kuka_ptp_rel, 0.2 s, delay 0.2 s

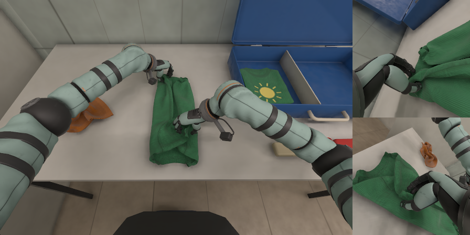R joints 51 40 -41 116 92 -84 11, 433 -35 37, 1 3 -100, 17 98 3, 29, tips 13 18 105, 17 60 105, 4 60 105. L joints 76 29 -52 58 81 -51 2, 702 45 28, 16 -6 -99, -67 72 -15, 28, tips 13 -19 104, 18 -59 105, 3 -60 105. Torso joints 174. Base. Head 0 44. Camera 186 0 497, 55 0 -83, 0 -100 0

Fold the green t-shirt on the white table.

R: PTP_REL {A1 2.13, A2 1.21, A3 0.45, A4 0.98, A5 2.42, A6 -0.92, A7 1.94}
R: GRIP(28.1)
L: PTP_REL {A1 1.08, A2 0.97, A3 0.34, A4 1.59, A5 0.65, A6 -2.01, A7 1.87}
L: GRIP(28.6)
